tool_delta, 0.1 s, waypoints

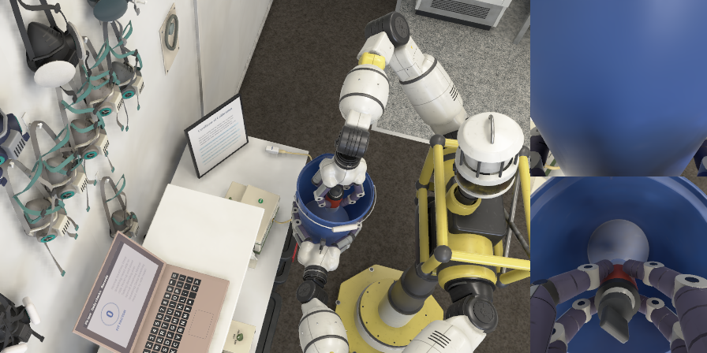R 342 1707 965, 0 100 0, 99 0 14, 13, tips 30 -20 233, 29 19 233, -29 27 233, -29 -28 233. L 332 1867 961, 20 12 97, 98 1 -21, 202, tips 30 126 227, 29 -118 232, -29 -110 237, -29 118 232. Camera 2128, 5 85 52, 100 -6 0

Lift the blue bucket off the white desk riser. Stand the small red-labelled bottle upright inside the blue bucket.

R499500579499499502487t499516494i502474489m502469487r502533486 L502500500500500500500t500485505i500527507m500536507r500460509
